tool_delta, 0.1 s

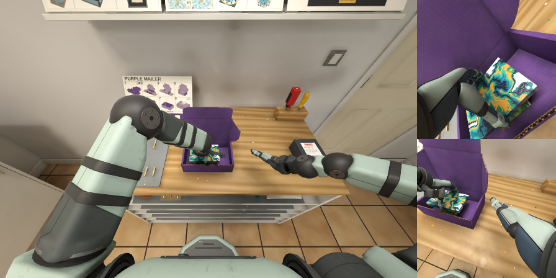R 182 526 285, -66 74 -11, 11 24 96, 23, tips 47 87 62, 22 120 81, 4 126 89, -15 121 82. L -15 604 410, 0 100 0, 0 0 -100, 81, tips 13 16 101, 18 -93 102, 4 -92 105, -11 -92 102. Base. Head 0 50. Camera 1522, 0 77 64, 100 0 0

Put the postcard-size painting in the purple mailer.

R500499500500500500501t500500500i500500500m500503496r500500500 L500499525501500500500t498486503i500510503m501509502r500507502 B500500500 E501500
